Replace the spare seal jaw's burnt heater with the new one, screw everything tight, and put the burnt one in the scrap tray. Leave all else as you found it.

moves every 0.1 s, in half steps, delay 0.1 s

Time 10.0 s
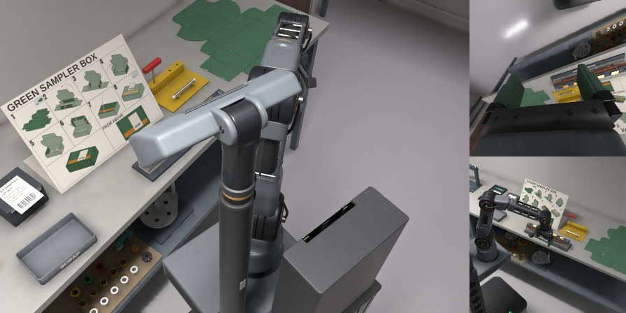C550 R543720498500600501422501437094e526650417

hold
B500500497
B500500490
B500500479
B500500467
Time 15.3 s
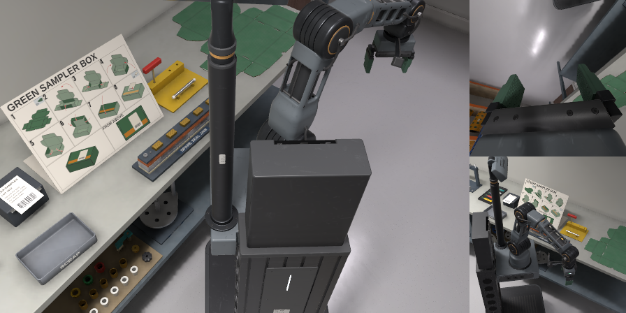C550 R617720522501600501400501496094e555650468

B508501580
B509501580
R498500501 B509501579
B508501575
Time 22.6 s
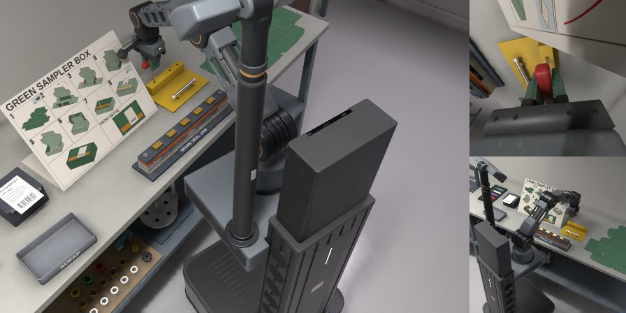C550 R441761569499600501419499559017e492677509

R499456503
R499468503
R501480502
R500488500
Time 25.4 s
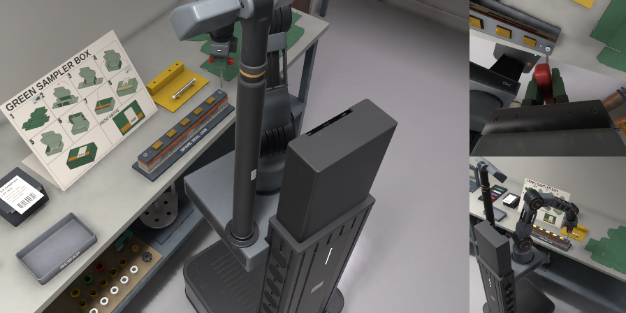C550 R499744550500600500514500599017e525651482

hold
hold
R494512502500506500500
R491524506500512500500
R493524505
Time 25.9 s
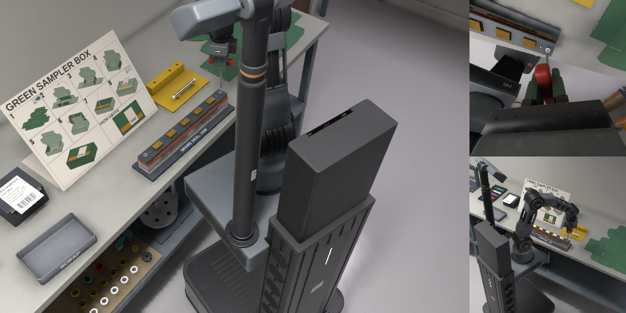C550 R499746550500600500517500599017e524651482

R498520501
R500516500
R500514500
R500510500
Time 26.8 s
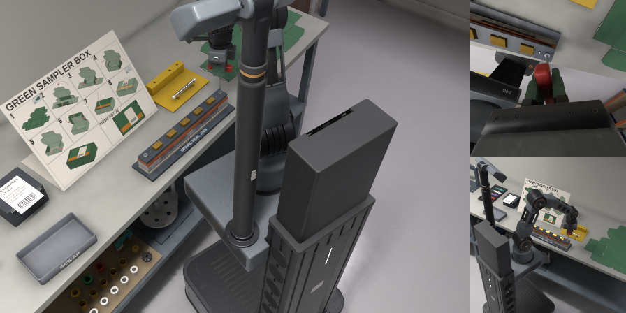C550 R498751551500600500519500598017e523652486

R498502501500410500500
R498502501500392500500
R500502500500390500500
R500502500498388501500
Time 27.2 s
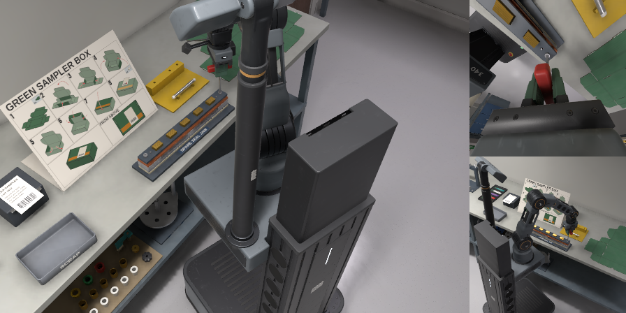C550 R498751551500600500468500595017e523652486

R500502500498390501500
R500502500500390500500
R500502500500390500500
R500502500500388500500
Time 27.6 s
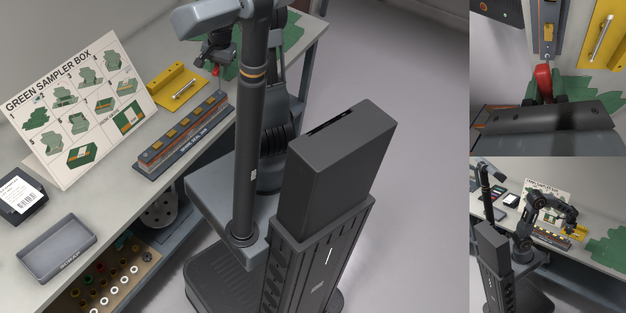C550 R498751551500600500405500532017e523652486

R500502500498390501500
R500502500500390500500
R500502500500390500500
R500502500500390500500
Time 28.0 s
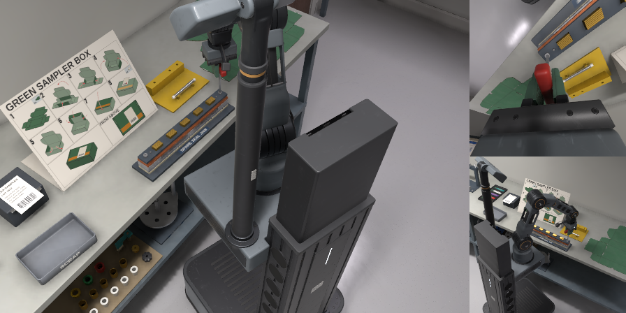C550 R498751551500600500408500461017e523652486

R500502500500390500500
R500500500500388500500
R500500500500390500500
R502500499499390503500
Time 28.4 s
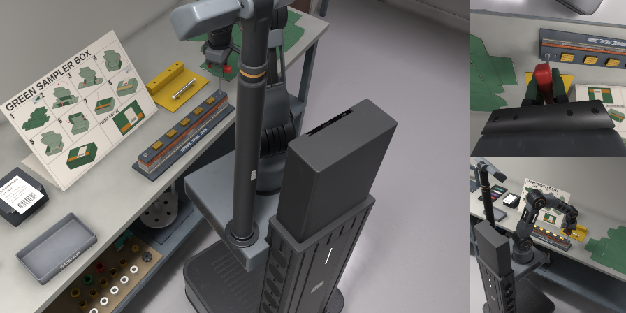C550 R498751550501600500475500403017e523652486

R502500499499392503500
R500500500500390500500
R500500500500390500500
R500500500500390500500
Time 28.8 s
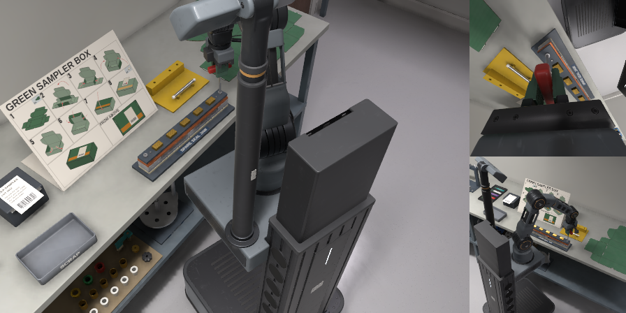C550 R498751550500600500553500415017e523652486

R501500502498398501500
R500500500500436500500
hold
R500502500500496500500
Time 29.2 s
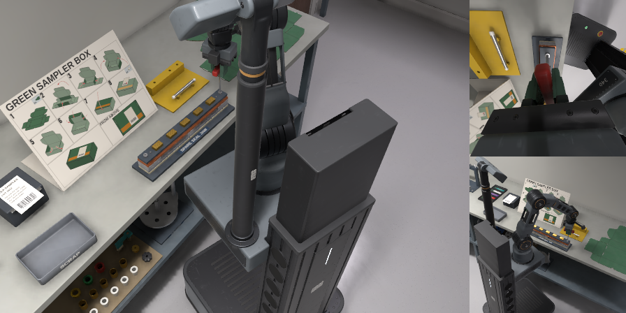C550 R498751550501600500591499458017e523652486

hold
hold
R500496500501504502500
R500492500500510500500
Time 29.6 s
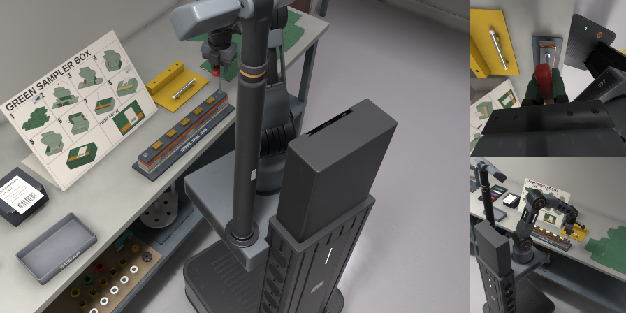C550 R498751550501600500591499459017e523652486

R500488500500512500500
R500488500500514500500
R500492500500520500500
R500498500500530500500
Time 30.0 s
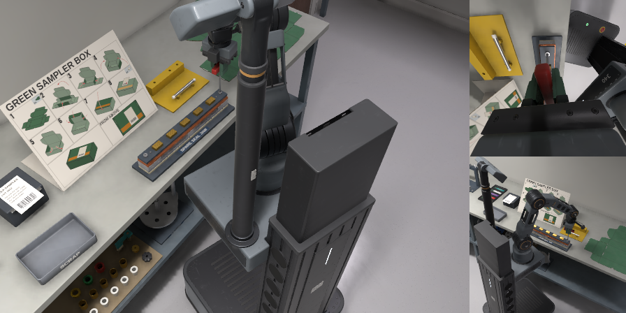C550 R498749550500600500587500450017e523652485

R500500500500562500500
R500500500500596500500
R498500501502612499500
R498500501501612497500
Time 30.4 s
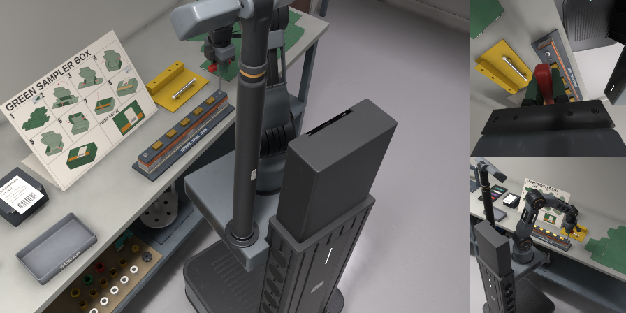C550 R498749550500600500549500413017e523651485

R500500500499614498500
R500500500500616500500
R498500501500614500500
R498500501502614499500
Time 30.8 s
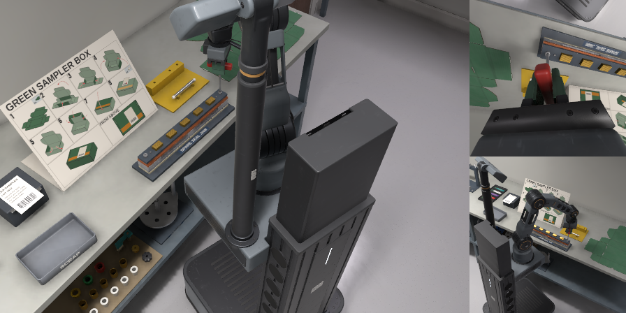C550 R498749550500600500467500406017e523652485

R498500501502614499500
R500500500500616500500
R500500500500614500500
R500500500500612500500
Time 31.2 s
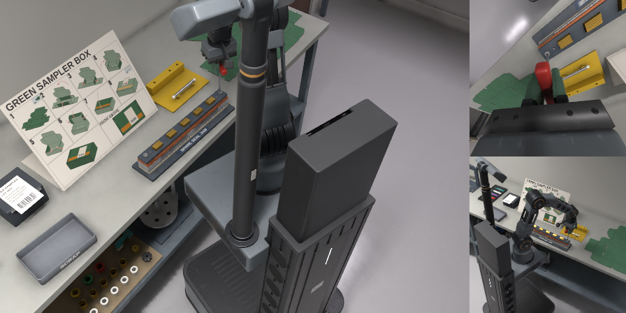C550 R498749551500600500407500463017e523652485

R500500500500614500500
R500500500500616500500
R501500502500614500500
R501500502500614500500
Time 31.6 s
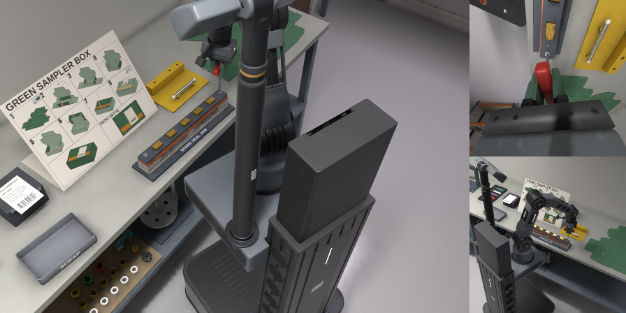C550 R498749551500600500411500545017e523652485

R500500500500616500500
R500500500502614499500
R500502500502614499500
R500502500500614500500
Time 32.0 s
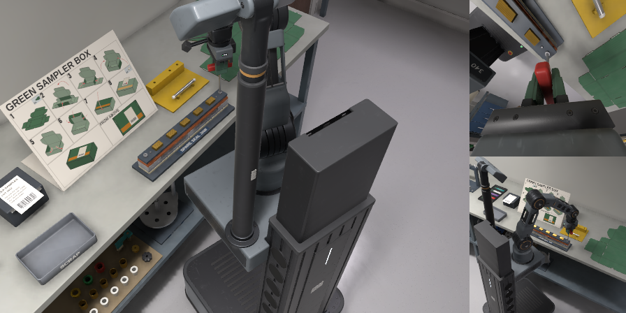C550 R498749551501600500475500597017e523652485

R500500500500616500500
R500500500502614499500
R500500500502614499500
R500502500502606499500
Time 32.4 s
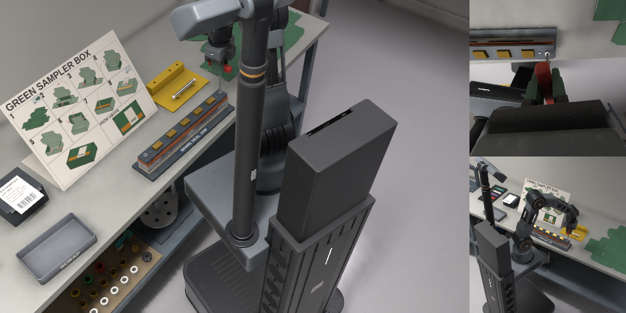C550 R498749551500600500557500582017e523652485

R500504500502568499500
R500508500
R501510502
R501510502500492500500
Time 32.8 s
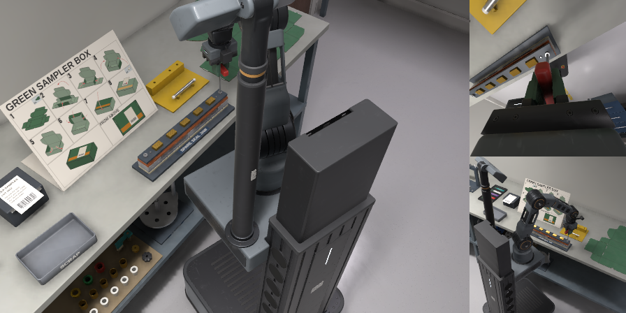C550 R498750550500600500585500553017e523652485

R499510503501456502500
R499510503501414502500
R499510503501394502500
R499510503501390502500
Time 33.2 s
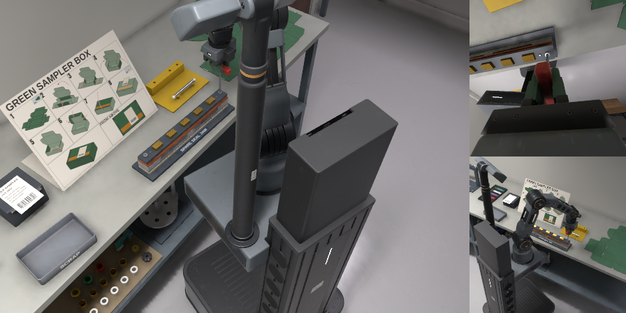C550 R498750551500600500556500583017e523652486

R498510501501388502500
R498510501501388502500
R498510501501388502500
R498510501498388501500
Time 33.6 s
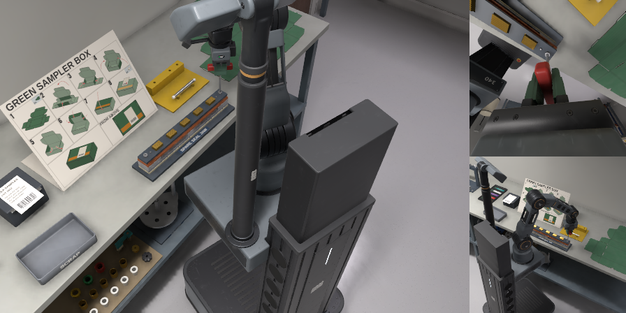C550 R498750551500600500479500598017e523652486

R498510501498386501500
R498510501499388503500
R497510499499388503500
R497510499501390502500
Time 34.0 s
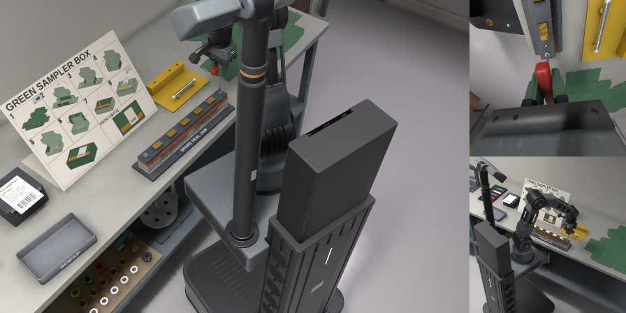C550 R498750551500600500419500559017e523652486

R497510499500388500500
R499510498498386501500
R500510500498388501500
R499510498499388503500
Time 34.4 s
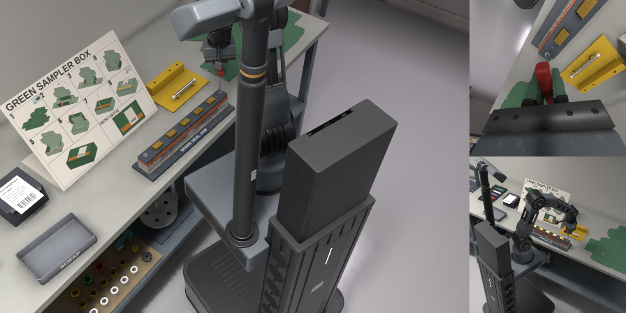C550 R498750551500600500404500472017e523652486

R499510498498388501500
R500510500498390501500
R502510499498388501500
R502510499501388502500
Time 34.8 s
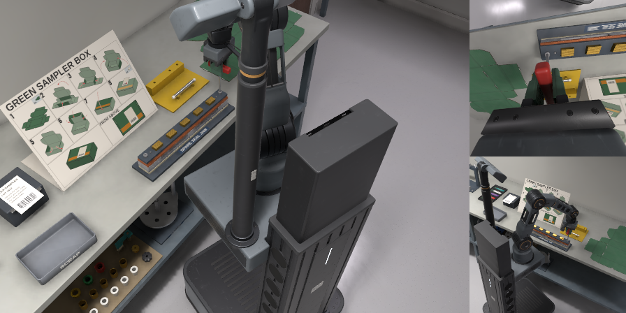C550 R498750551500600500455500411017e523652486

R502510499500390500500
R500510500500388500500
R500510500500388500500
R502510499500388500500
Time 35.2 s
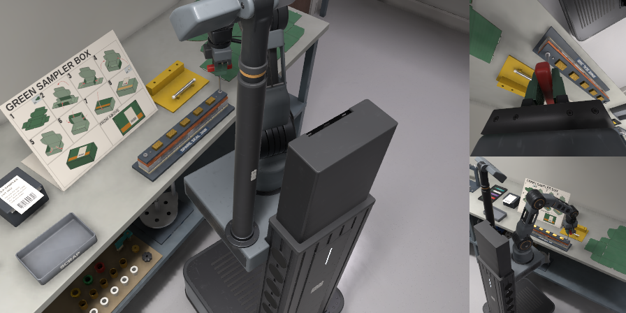C550 R498750550500600500534500406017e523652485

R502510499500388500500
R503510501500394500500
R501510502500434500500
hold
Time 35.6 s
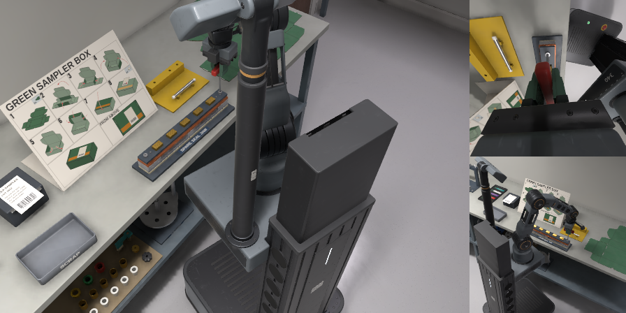C550 R498750550500600500586500449017e523652485

hold
hold
R500500500500498500500
R500492500500500500500
R500482500502516499500
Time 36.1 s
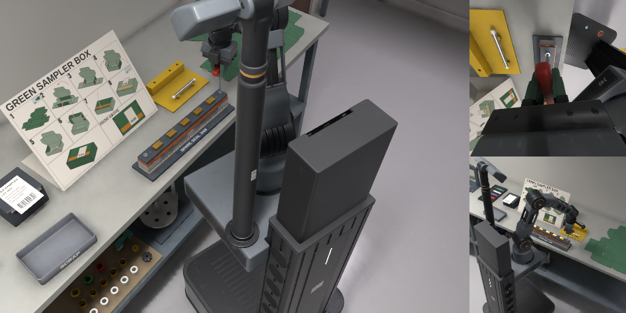C550 R498750550500600500591500458017e523652485

R500476500502538499500
R498478501499566498500
R496480501499588498500
R496482500500594500500
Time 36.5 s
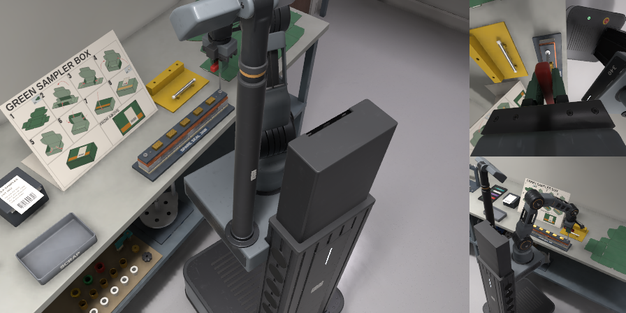C550 R498745550500600500576500435017e524651483

R496482500500594500500
R496490500500584500500
R496498501500564500500
R498504501500536500500
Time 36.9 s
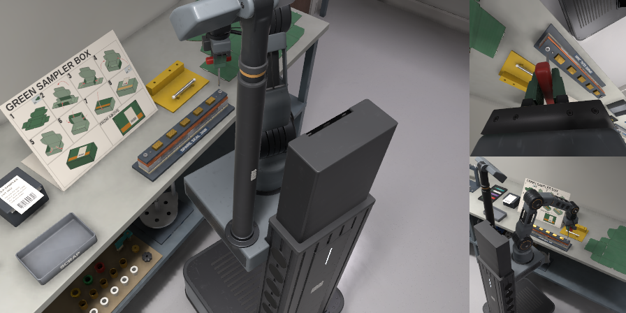C550 R497742550500600500519500402017e524651482

R500508500500514500500
hold
hold
R500500500
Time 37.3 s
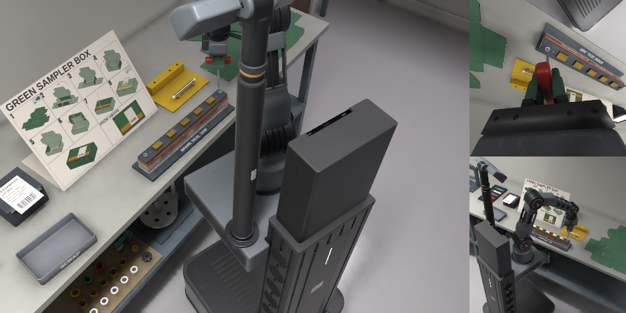C550 R497743550500600500502500400017e524651482

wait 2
R504512499500494500500
R506522500500490500500
R504524500500492500500
R500520500
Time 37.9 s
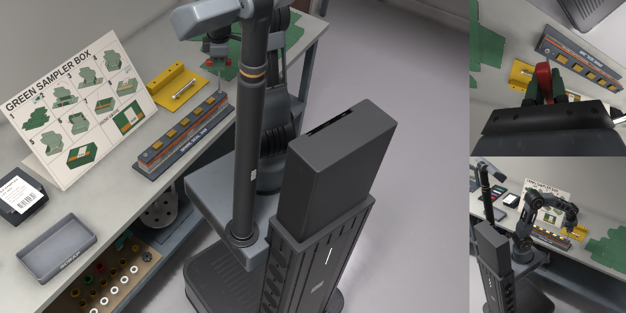C550 R497746550500600500506500400017e524651483

R500518500
R500514500
R500514500
R500518500
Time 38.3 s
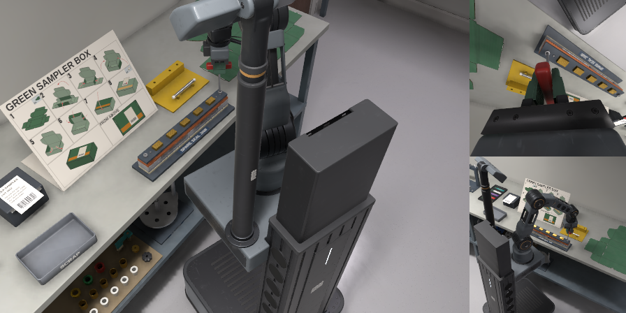C550 R497748550500600500507500400017e523651485

hold
hold
R502508499
R502498499
hold
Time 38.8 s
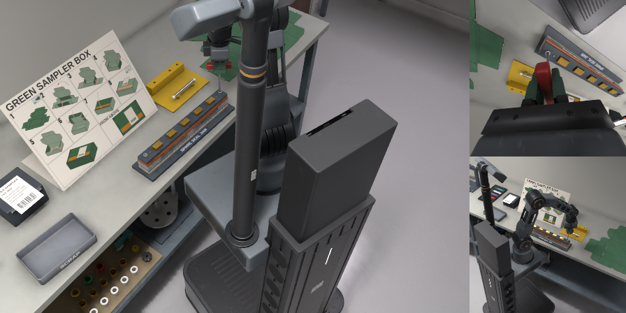C550 R498748551500600500507500400017e523652485

hold
R500502500
R500506500
R500508500
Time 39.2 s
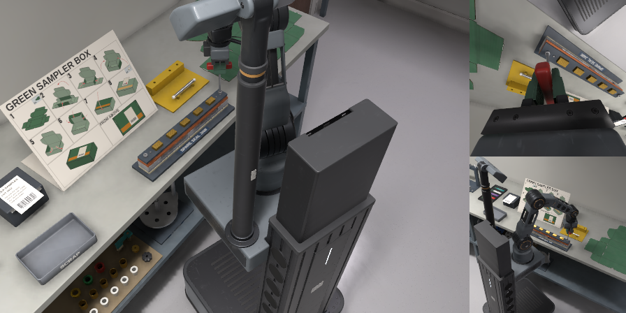C550 R498748550500600500507500400017e523652485

R500508500
R500504500
hold
hold
R500502500500460500500
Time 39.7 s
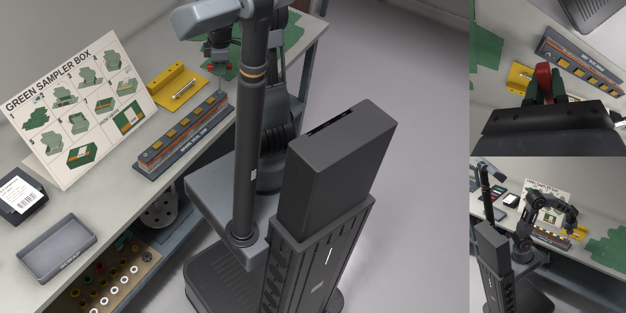C550 R498750551500600500507500400017e523652485

R500502500500420500500
R502502499498406501500
R502502499498406501500
R501502497500404500500
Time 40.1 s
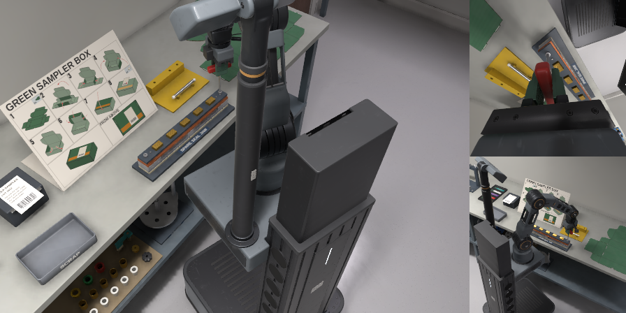C550 R498750550500600500551500414017e523652485

R501502497500410500500
R502502499500440500500
hold
hold
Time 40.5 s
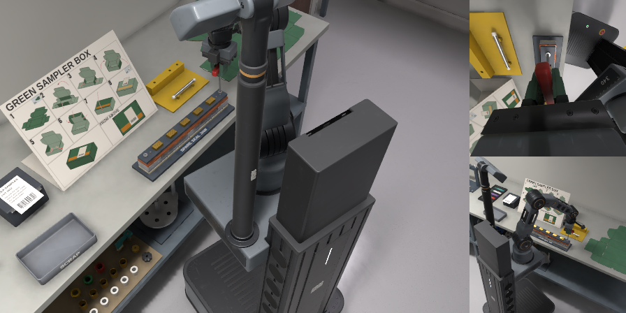C550 R498750550500600501591500458017e523652485

R500502500499500498500
hold
hold
R502496499500504500500
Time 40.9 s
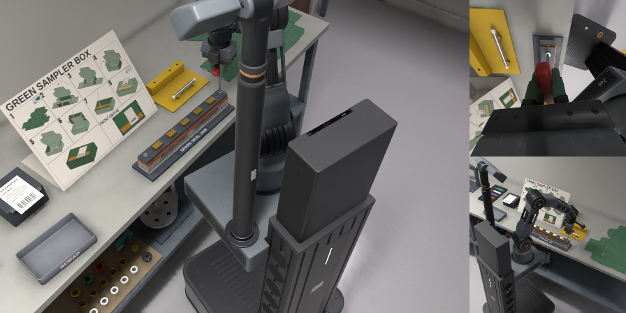C550 R498750550500600500591500459017e523652485

R502492499500508500500
R502488499499512498500
R500490500499516498500
R498494501500520500500
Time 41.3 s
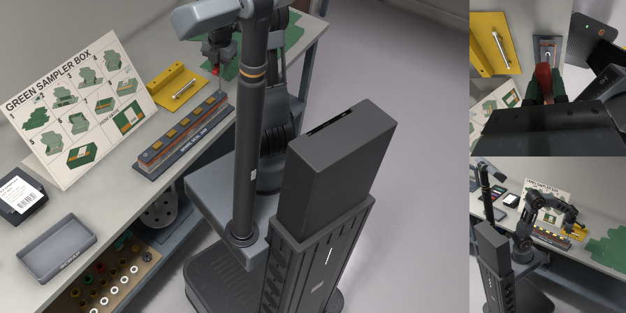C550 R498748550500600500589500455017e524651484

R500498500500530500500
R500500500500560500500
R499500503500592500500
R499500503500606500500
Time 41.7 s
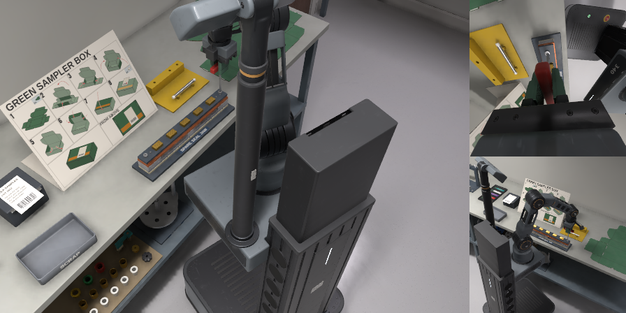C550 R498748550500600500573500432017e524651484

R500500500500608500500
R500500500501608497500
R500500500501608497500
R498500501500610500500
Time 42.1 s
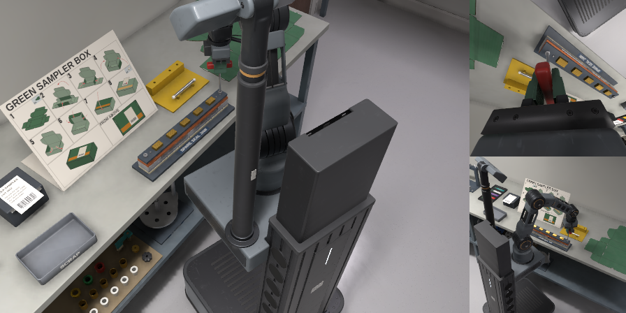C550 R498748550500600500512500401017e524651484

R500500500500608500500
R501500502500608500500
R501500502502608499500
R500500500502608499500
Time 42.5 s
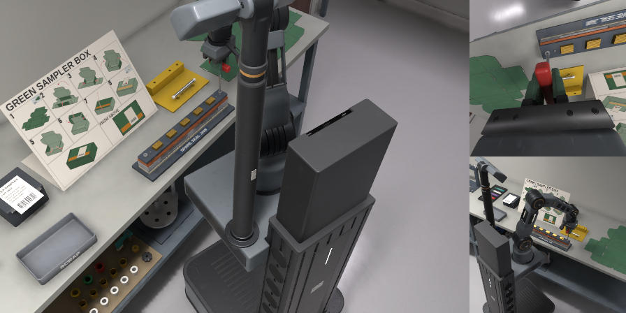C550 R498748551500600500429500429017e524651484

R502500499500610500500
R502500499500610500500
R500500500500610500500
R500500500499608498500
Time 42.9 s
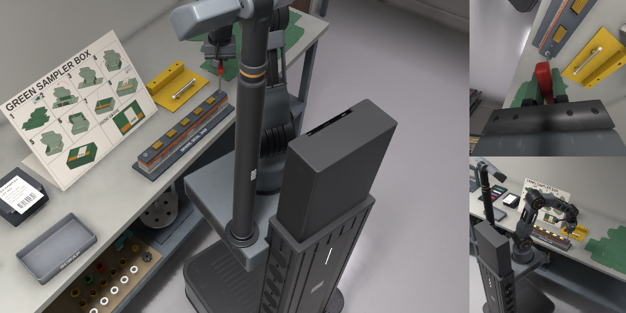C550 R498748551500600500400500493017e524651484

R500500500499608498500
R500500500502608499500
R499498498502610499500
R500498500502610499500
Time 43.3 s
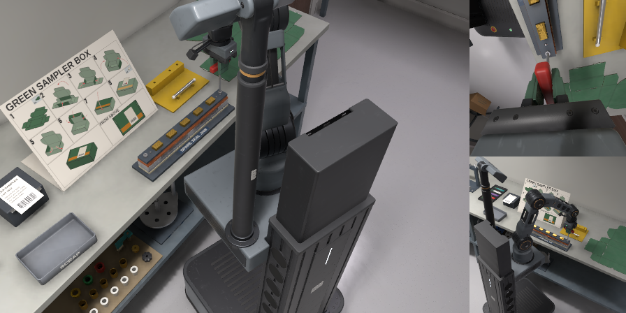C550 R498748551500600500433500574017e524651484

R500500500500600500500
R500504500500562500500
R500508500500522500500
R500510500500504500500
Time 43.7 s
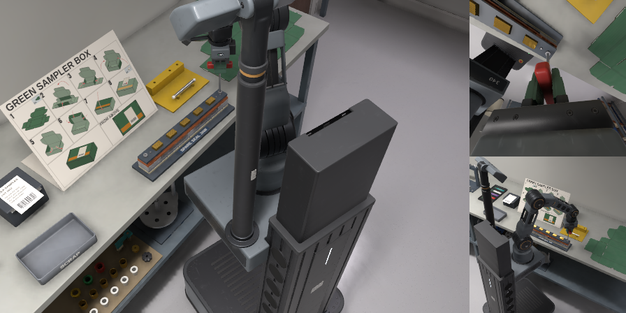C550 R498748550500600500495500600017e524651484

R500510500500494500500
R500506500500452500500
R500502500501410502500
R500502500499388503500
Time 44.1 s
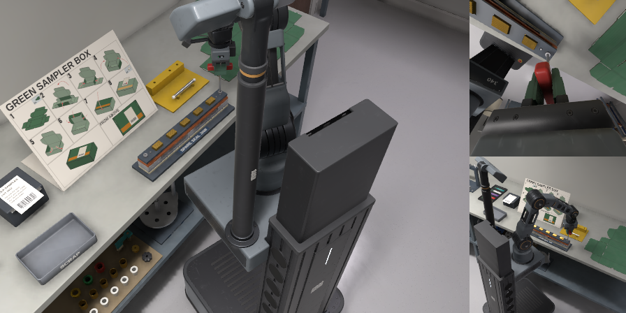C550 R498750550501600500483500599017e523652485

R500502500498384501500
R498502501500386500500
R498502501500384500500
R500502500498384501500
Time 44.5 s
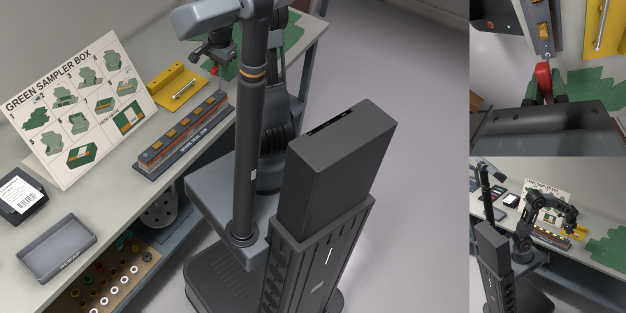C550 R498750551500600500415500553017e523652485

R500502500498384501500
R500502500498386501500
R500502500498384501500
R500502500498384501500
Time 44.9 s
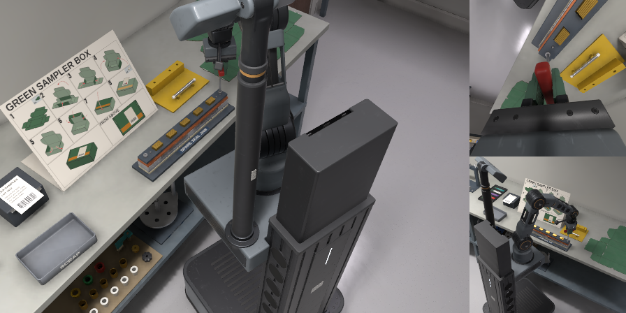C550 R498749551500600500404500472017e523652485

R499502498500384500500
R499502498500384500500
R500502500498386501500
R500502500498386501500
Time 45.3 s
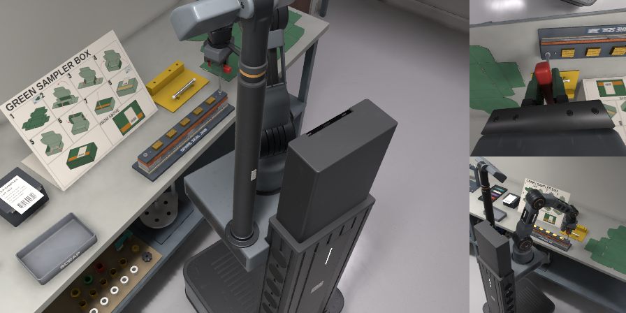C550 R498749551500600501459501409017e523652485

R500502500500384500500
R499502498500386500500
R500502500500386500500
R500502500498386501500
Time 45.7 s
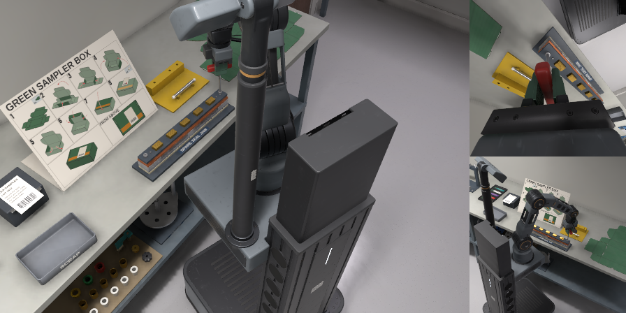C550 R498749550500600500541500409017e523652485

R500502500498392501500
R500502500500432500500
hold
R500502500501496502500
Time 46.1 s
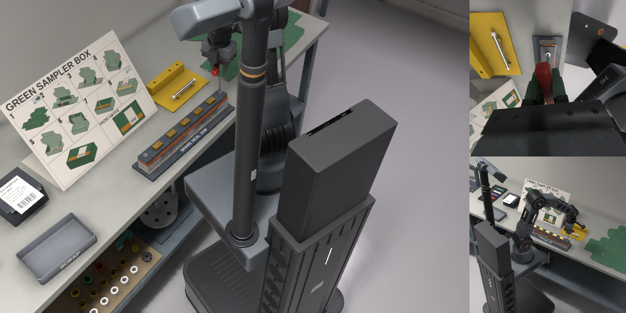C550 R498749550501600500591499458017e523652485

hold
R500502500500500500500
hold
hold
R500496500500504500500
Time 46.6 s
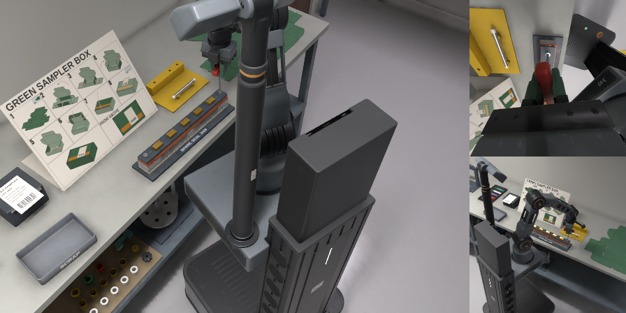C550 R498749550500600500591500460017e523652485

R500492500500508500500
R500488500500512500500
R500488500500516500500
R500494500500520500500
